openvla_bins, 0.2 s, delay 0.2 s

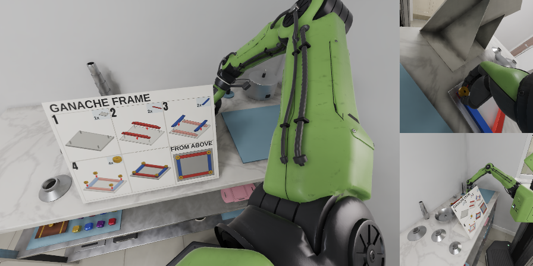R 45 -67 675, 2 63 78, -86 41 -30, 18, tips 12 29 123, 23 63 125, 6 60 124, -10 43 56. Base. Head -38 48. Camera 496, 0 -67 -74

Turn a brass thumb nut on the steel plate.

129 128 127 128 128 128 15 121 111 133 130 139 131 129 136 131 128 128 128 128 128 128 128 128
